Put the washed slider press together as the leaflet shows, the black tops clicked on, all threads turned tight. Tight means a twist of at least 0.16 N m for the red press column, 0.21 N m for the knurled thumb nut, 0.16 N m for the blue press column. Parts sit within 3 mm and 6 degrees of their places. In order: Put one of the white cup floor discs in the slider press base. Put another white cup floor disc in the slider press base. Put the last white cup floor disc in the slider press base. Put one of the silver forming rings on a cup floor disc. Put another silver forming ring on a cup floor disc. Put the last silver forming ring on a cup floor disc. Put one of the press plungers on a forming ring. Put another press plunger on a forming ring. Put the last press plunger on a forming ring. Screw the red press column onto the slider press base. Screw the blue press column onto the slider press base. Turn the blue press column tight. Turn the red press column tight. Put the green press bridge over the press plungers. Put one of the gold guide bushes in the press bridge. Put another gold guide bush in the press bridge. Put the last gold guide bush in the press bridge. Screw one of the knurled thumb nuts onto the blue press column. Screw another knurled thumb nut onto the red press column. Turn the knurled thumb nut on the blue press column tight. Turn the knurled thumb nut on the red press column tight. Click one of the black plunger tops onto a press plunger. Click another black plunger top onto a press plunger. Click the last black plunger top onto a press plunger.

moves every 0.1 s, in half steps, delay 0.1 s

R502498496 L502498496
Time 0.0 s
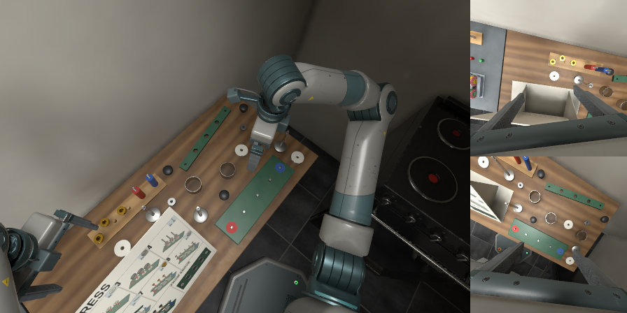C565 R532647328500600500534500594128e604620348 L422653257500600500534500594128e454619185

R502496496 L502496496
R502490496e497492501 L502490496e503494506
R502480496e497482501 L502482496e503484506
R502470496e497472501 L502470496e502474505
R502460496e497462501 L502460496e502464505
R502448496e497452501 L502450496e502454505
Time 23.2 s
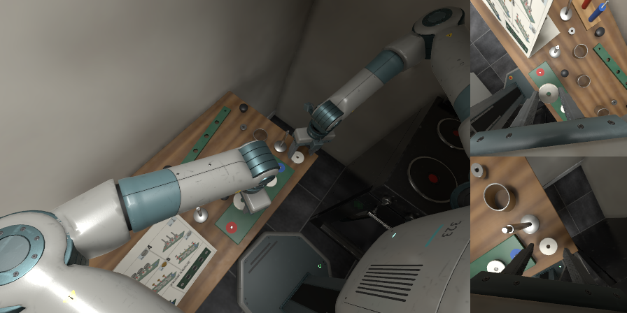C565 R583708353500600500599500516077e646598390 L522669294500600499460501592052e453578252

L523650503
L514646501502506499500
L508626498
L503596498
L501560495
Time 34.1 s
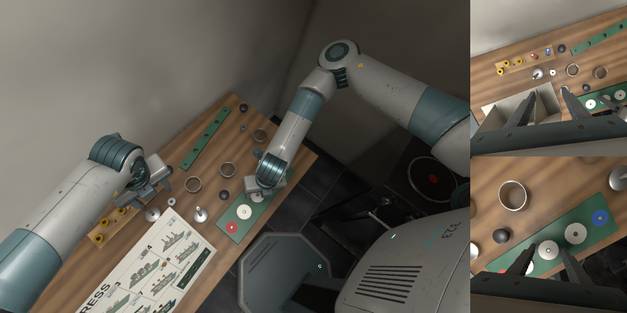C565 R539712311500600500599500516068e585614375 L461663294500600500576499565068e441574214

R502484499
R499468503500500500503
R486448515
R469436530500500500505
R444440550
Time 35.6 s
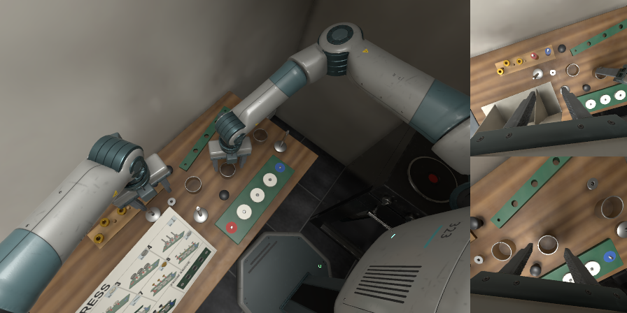C565 R512702335501600499599500516082e580602376 L461663294500600500576499565068e441574214

hold
hold
hold
R502512499
R502526499
R502548499
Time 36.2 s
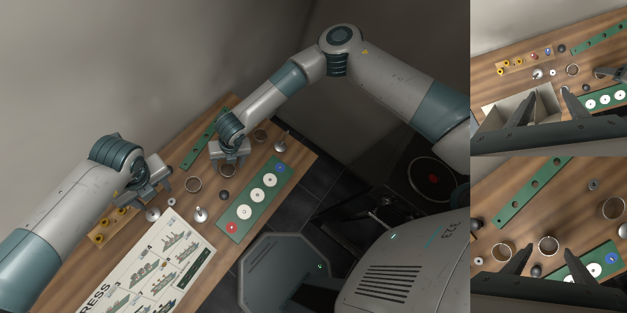C565 R511703335500600500599500516082e580603375 L461662294500600501576499565068e441574214

R503560501
R503558501
R503544501
R503526501
hold
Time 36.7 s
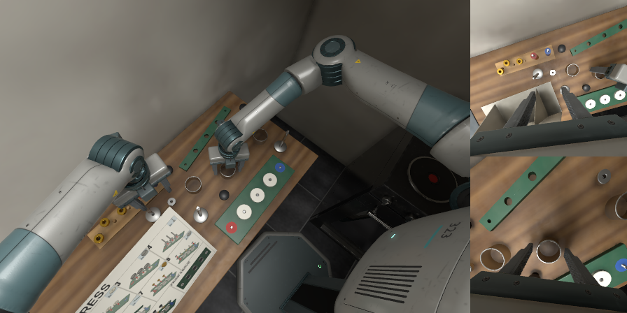C565 R511713335500600500599500516082e579609373 L461662294500600500576499565068e441574214

R503502501
hold
R502498499500500500460
R502498499500500500460
R502498499500500500460
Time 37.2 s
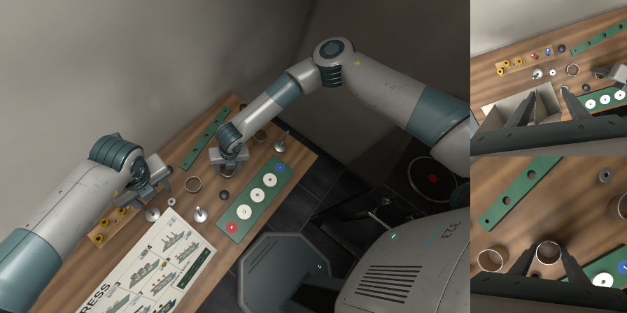C565 R511714335500600500599500516060e579610373 L461662294500600501576499565068e441574214

R502498499500500500490
R503498501500500500490
R503498501500500500490
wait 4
R507480496
R513460490
R537444469
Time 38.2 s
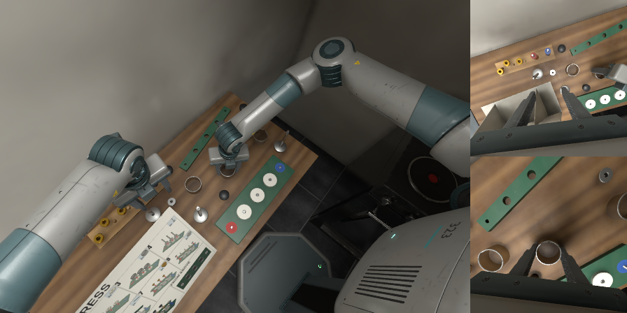C565 R511713335500600500599500516060e579610373 L461662294500600500576499565068e441574214

R565438445
R591446423e524472521
R606454412
R612466406
R610478407
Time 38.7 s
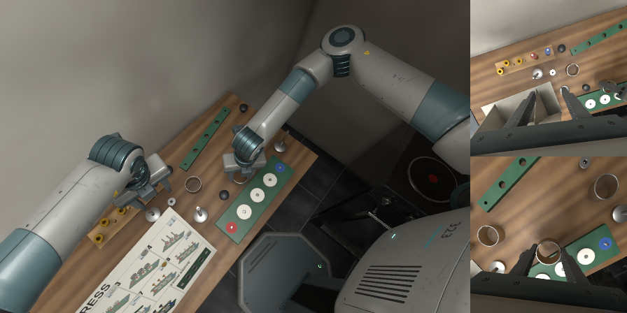C565 R525703323499600500599501516060e583604377 L461662294500600501576499565068e441574214

R591498423
R568514446
R540518469
hold
hold
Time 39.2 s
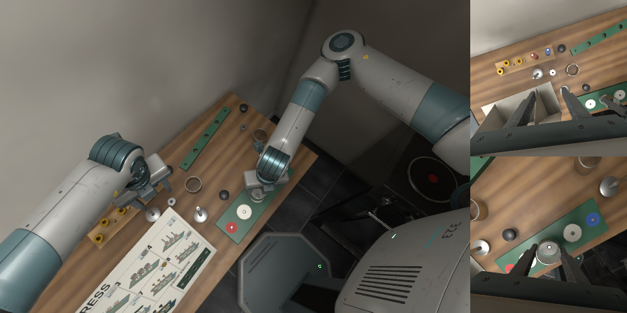C565 R539703311500600500599500516060e585608377 L461662294500600500576499565068e441574214

R505500497
hold
hold
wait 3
R502508499
R502518499
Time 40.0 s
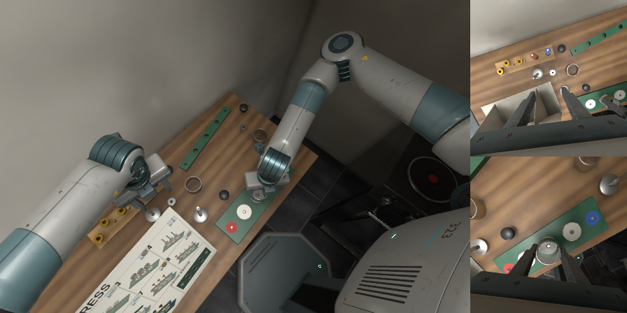C565 R539704311500600500599500516060e585609377 L461662294500600500576499565068e441574214

R502526499
R503526501
R503524501
R503522501
hold
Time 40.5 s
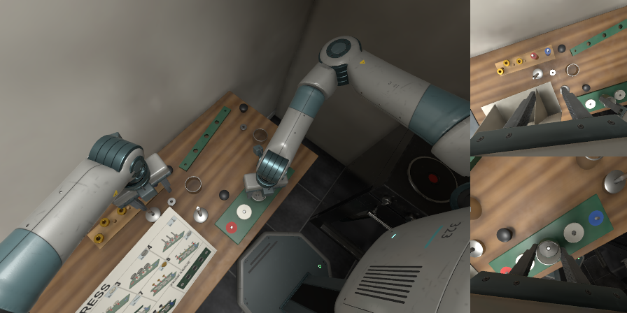C565 R539708311500600500599500516060e585611376 L461662294500600500576499565068e441574214

hold
hold
hold
R502500499500500500512
hold
hold
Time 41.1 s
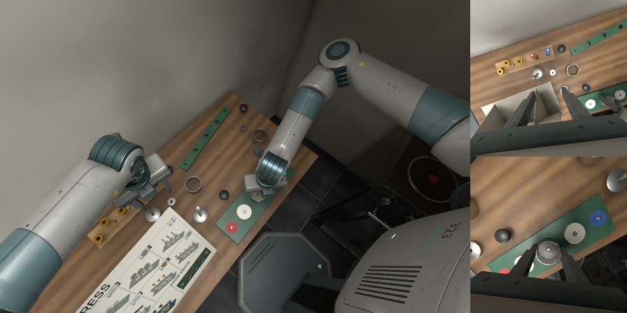C565 R539710311500600500599500516068e585613376 L461662294500600500576499565068e441574214

hold
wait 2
R503480498e495482503
R503460501 L503500501
R503436510 L510510508
R505424527500500500503 L518526519500500500505
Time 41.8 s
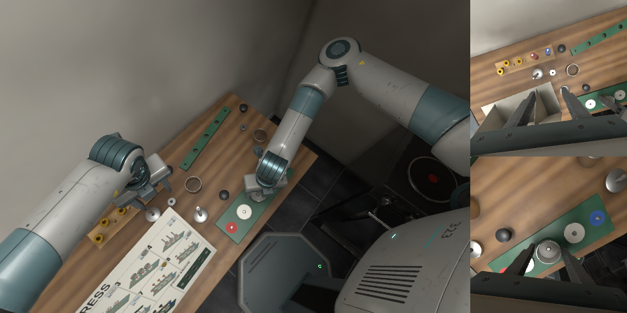C565 R539708311500600500599500517072e585611376 L461662294500600500576499565068e441574214

R508434565 L532550539
R512454602 L545572557500500500504
R515474631 L555586570
R516486644500500500504 L561594575501500502503
R516492649e594462537 L562598577501500502500e532560604
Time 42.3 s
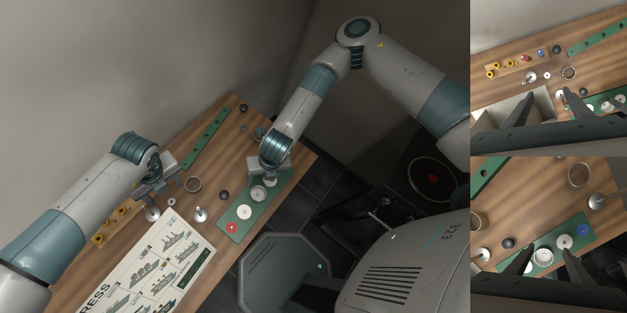C565 R540697324500600500599500517075e594601383 L466672302501600500576500565077e442580224

R515494647e588462531 L560600574501500502503
R515496647 L557604569
R515498647501502502504 L549604559
R514506645 L538592545
R514514638 L525572530
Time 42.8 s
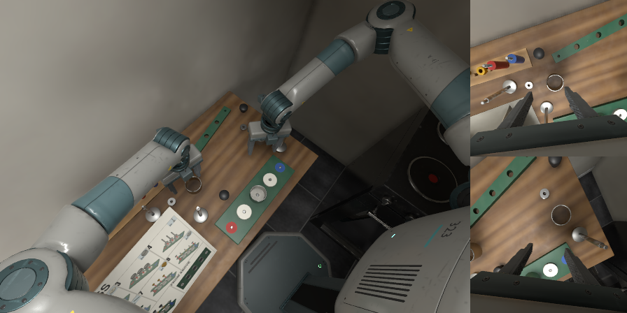C565 R543696353500600499599500517083e611594389 L477692316500600499576500565083e449592243

R511526609 L514544515
R510534576 L505522504
R505528539
hold
R500504504
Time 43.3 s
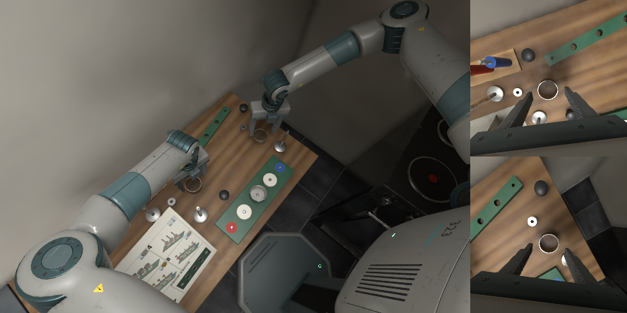C565 R545701373500600499599500516083e619595390 L480702320500600500576500565083e452598248

R500500500
hold
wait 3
R499498494 L500498496
hold
hold
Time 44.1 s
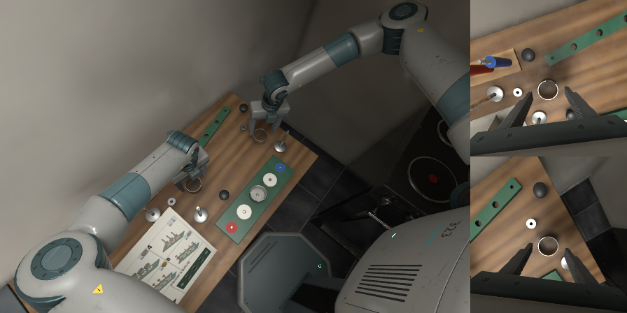C565 R545702374500600500599500516083e619596390 L480702320500600500576500565083e452598248

hold
hold
L500510496
L500526493
L499546491
L500560493
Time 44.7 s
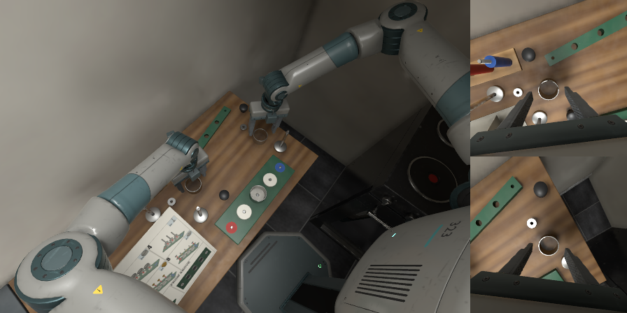C565 R545702374500600500599500516083e619596390 L480703320500600500576500565083e452599248

L500556496
L501546497
hold
L502512496
hold
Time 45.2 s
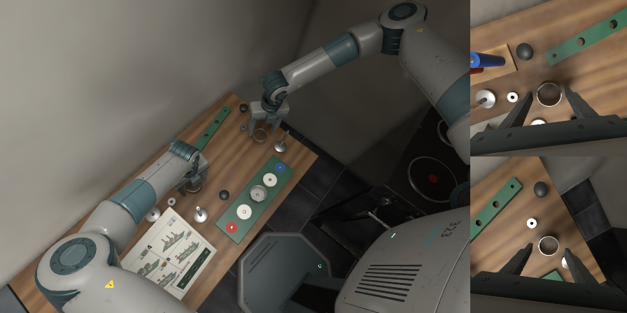C565 R545702374500600500599500516083e619596390 L480713319500600500576500565083e454606248

hold
hold
L499498498500500500460
L499498498500500500460
L501498497500500500460
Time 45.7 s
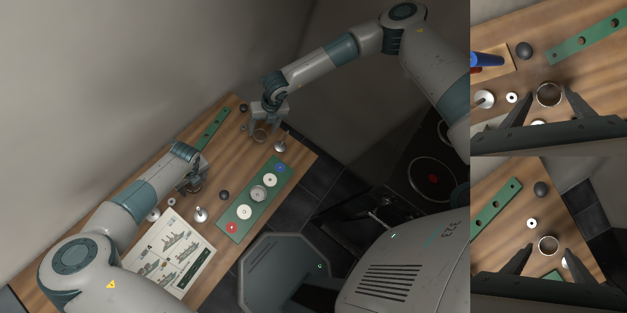C565 R545702374500600500599500516083e619596390 L480714319500600500576500565081e454606248

L501498497500500500490
L501498497500500500490
L501498497500500500490
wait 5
L502480499
L507462496500502500500
L527436486500506500500
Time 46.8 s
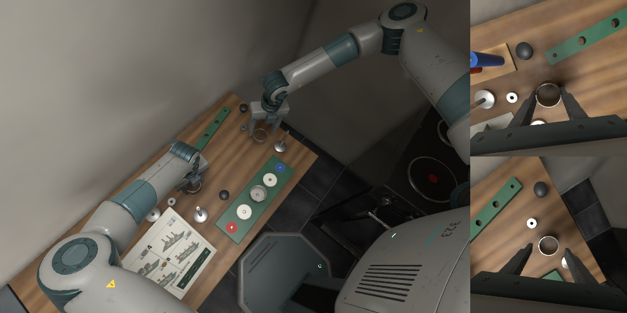C565 R545702374500600500599500516083e619596390 L480714319500600500576500565060e454606248

L553424471500512500500
L583428455500518500500e490452499
L602442444500524500500
L617462438499526498500
L623476434499528498500
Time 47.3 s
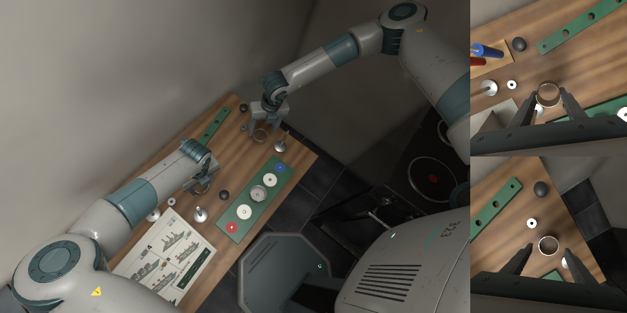C565 R545702373500600500599500516083e619596390 L490701314499600501581500559060e451598247

L625486433499528498500
R499498498 L625494433499528498500
L623502434499528498500
L618512437500526500500
L595524448500522500500
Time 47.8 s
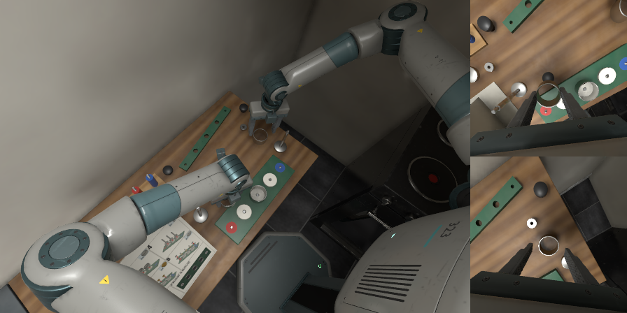C565 R545702374500600500599500516083e619596390 L514699302500600501590500543060e454598251

L566530463
L536524479499508498500
L517514490
hold
hold
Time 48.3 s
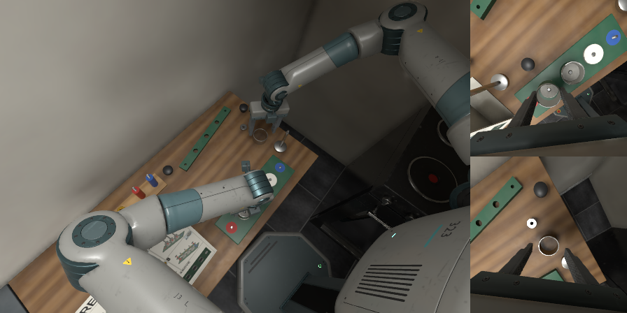C565 R545702374500600500599500516083e619596390 L527703295500600500594500533060e458604257

hold
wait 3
R502510499 L501510497
R502524499 L501518495
R502546499e480524493 L501526495
R501558497 L501526495
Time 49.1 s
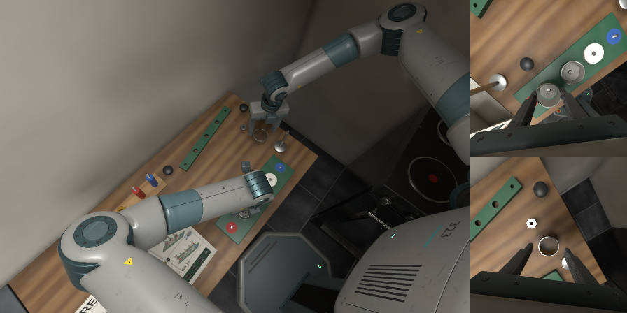C565 R545703374500600500599500516083e619597390 L527705295500600500594500533060e458606257

R501556497 L501524497
R499544498 L501520497
L501514497
R501510497
R501502497
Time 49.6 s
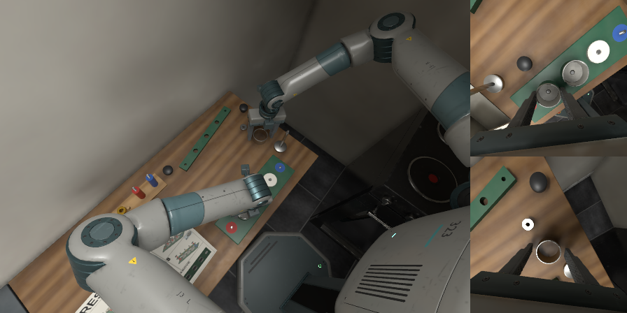C565 R545713374500600500599500516083e616602389 L527709295500600500594500533060e459609256

hold
hold
R501498497500500500460
R501498497500500500460
R501498497500500500460
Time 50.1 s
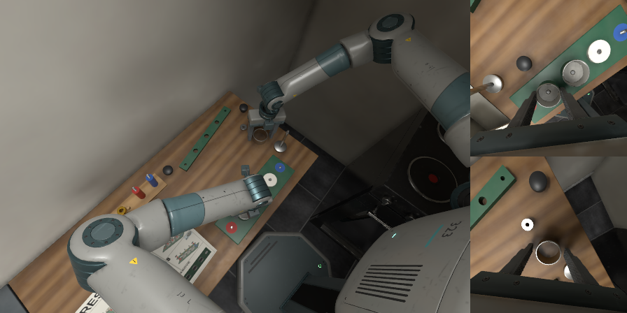C565 R545714374500600500599500516065e616602388 L527710295500600500594500533060e459609256

R501498497502500499490
R501498497502500499490
R501498497500498500490
hold
R501498497500500500500
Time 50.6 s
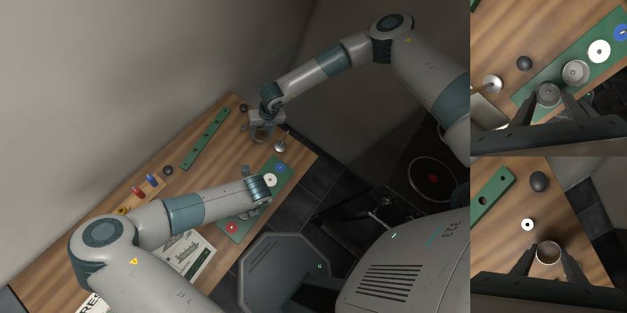C565 R545714374500600500599500516060e616602388 L527710295500600500594500533060e459609256

hold
hold
hold
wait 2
L499498498501500502512
hold
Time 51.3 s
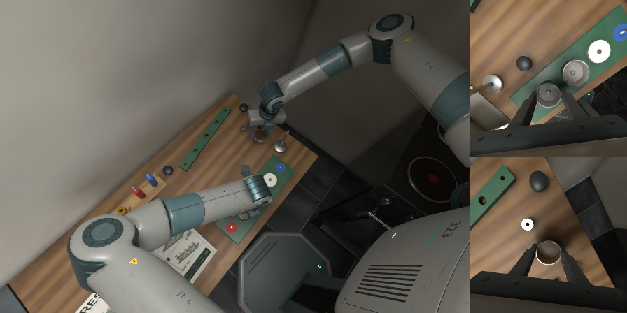C565 R545714374500600500599500516060e616602388 L527710295500600500594500533060e459609256

hold
hold
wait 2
L501480497
L501460497
L501428497e490444506
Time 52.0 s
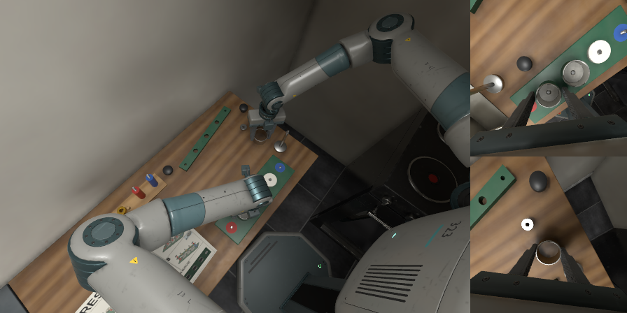C565 R545714374500600500599500516060e616602388 L527709295500600500594500533072e459609256

L501404497
L496380498
R501494497 L493362497
R501480495 L486352497499498498500
R502462485 L479348496499498498497
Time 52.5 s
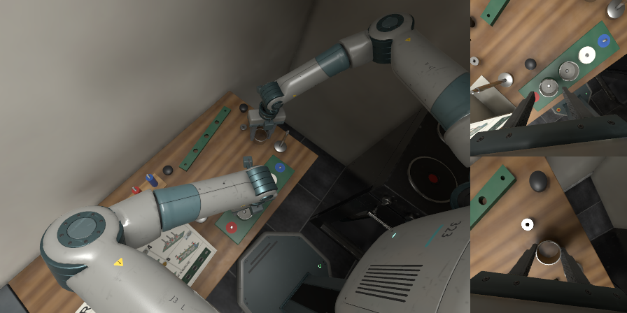C565 R545714374500600500599500516060e616602388 L527691295500600501594500533072e457595257

R506446452 L469350495497496499500
R513442413 L459352494498496501500e476384452
R519450379 L446358495498494501500e475392438
R521458362 L429366493500490500495e474400420
R522466357 L408384494500488500500
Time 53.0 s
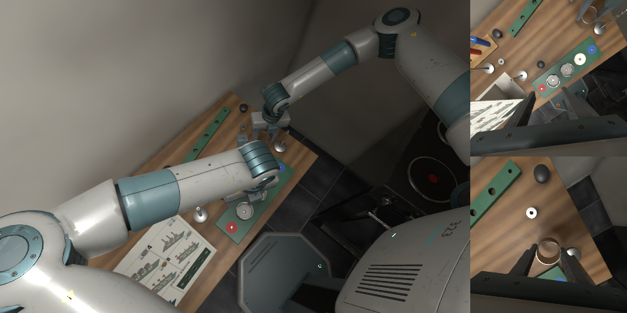C565 R546706364500600501599500516060e617598389 L520663295500600501594500535069e452573250

R523470354 L389402494500486500496
R524478353 L372430492500484500500
R522488357e438528481 L359454493500482500496
R519504384e441532479 L353478492500482500500
R514518417 L349492492498482501496
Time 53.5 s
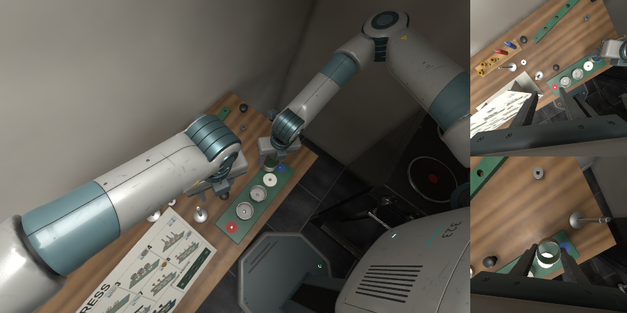C565 R550701336500600501599500516060e609601387 L499645294500600501590500544056e446562229

R509520453 L347506493498482501500
L350516494498480501496e486522436
L354532493499480503500e488526449
L359548493501482502500e490534459
L373572494501484502500e491546473
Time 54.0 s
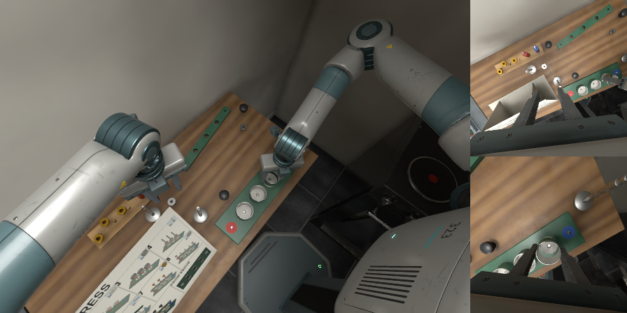C565 R552703326500600500599500516060e604605385 L470646293501600500583499555048e442566214

L386594493501486502496
L414616495501490502500
L437628496500492504500
L464620498
L483596499
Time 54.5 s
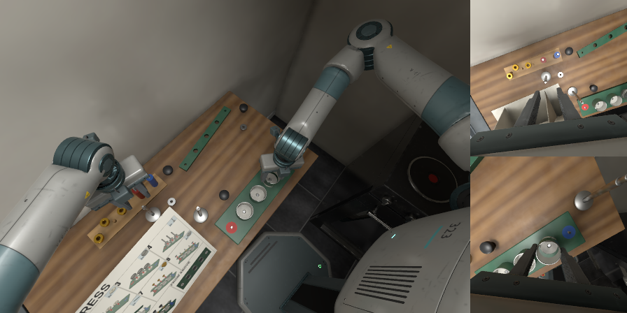C565 R552703326500600500599500516060e604605385 L448663292501600500578499562044e440576209

L496560500
hold
hold
hold
hold
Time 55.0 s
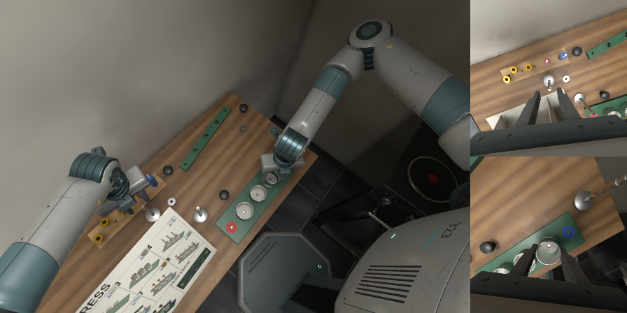C565 R552703326500600500599500516060e604605385 L446676292500600500578500563044e440583211

hold
hold
hold
R504498500 L505498501
hold
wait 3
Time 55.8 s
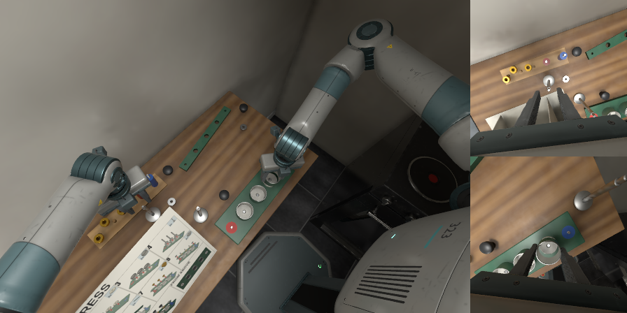C565 R552703326500600500599500516060e604605385 L446676292500600500578500563044e440583211

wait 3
R501510502 L502516499
R501520502 L502540499e502516515
R501526502 L502572499
R500526500 L502590499
R502524499 L503586501
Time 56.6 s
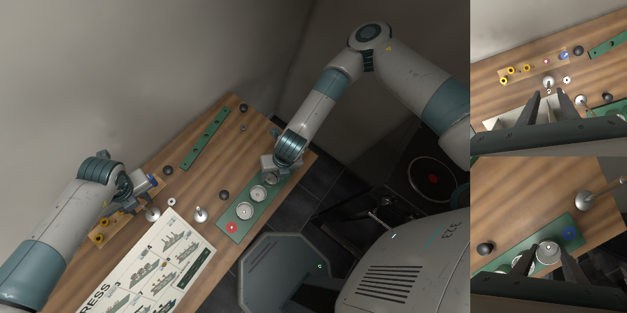C565 R552706326500600500599500516060e604607385 L446683293500600500578500563044e440585212

R502522499 L503566498
R502514499 L502538499
hold
hold
hold
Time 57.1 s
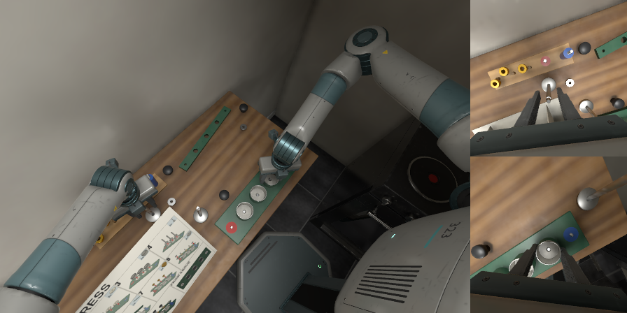C565 R552710326500600500599500516060e604609384 L446694292500600500578500563044e441592214

hold
L502498499500500500460
L502498499500500500460
L503498498500500500468
hold
hold
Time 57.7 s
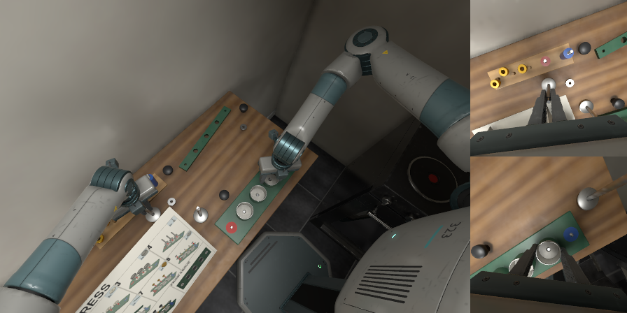C565 R552710326500600500599500516060e604609384 L446694293500600500578500563011e441592215

hold
R502500499500500500512 L502498499
hold
hold
hold
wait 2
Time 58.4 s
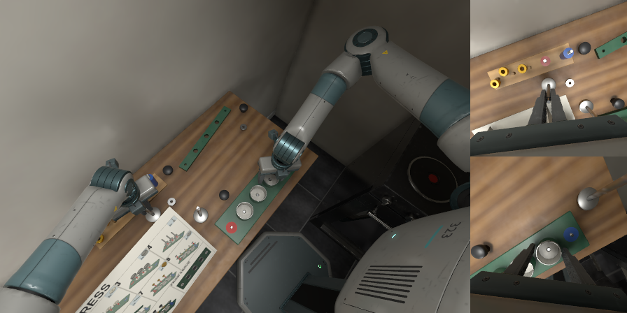C565 R552710326500600500599500516072e604609384 L446694292500600500578500563011e441592214

R502482499 L502480499
R503464501 L504456500
R505440501 L508418502
R511426507 L515388502
R534420522e539436523 L530368503e495432491
R559424544 L545362506e500430500
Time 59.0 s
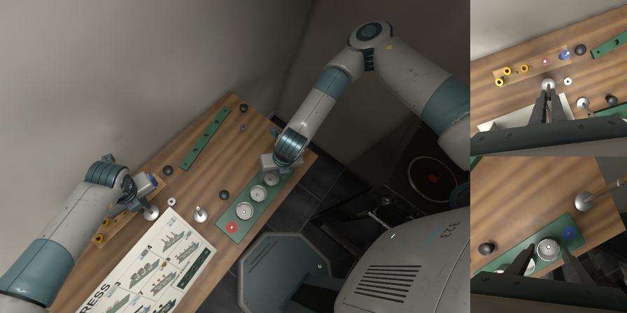C565 R552703326500600500599500516072e605605385 L447685293500600500578500563011e440587213

R582440563 L567368511e502432508
R598460575 L586382516e505440520
R605476582 L607404520e508450537
R608484585 L621424524e511454549
R606486584 L631446525
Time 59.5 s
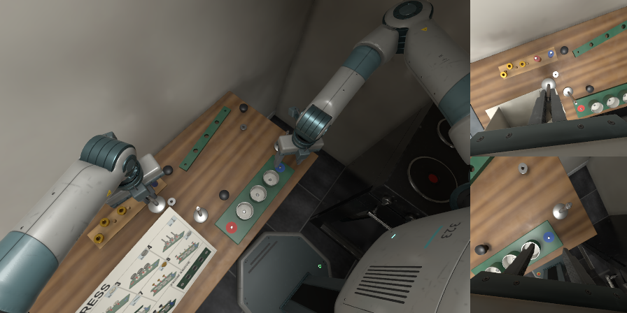C565 R566692338500600500599500516072e625594391 L459661295499600500578500563011e441574214

R604488580 L638464525
R586490567 L643480525
R566494549 L645488525
R541496529 L645494525e530494601
L644496526e538490608
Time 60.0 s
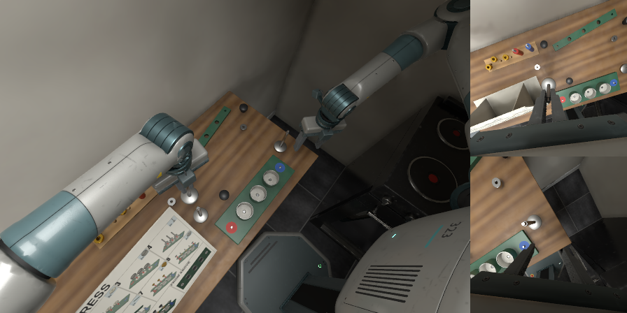C565 R584690353500600500599500516072e654589389 L485654300499600500578501563011e444569228

L643500525e546492612
L643502525e551498614
L644510524e557506615
L642520523e565514617
L636540522
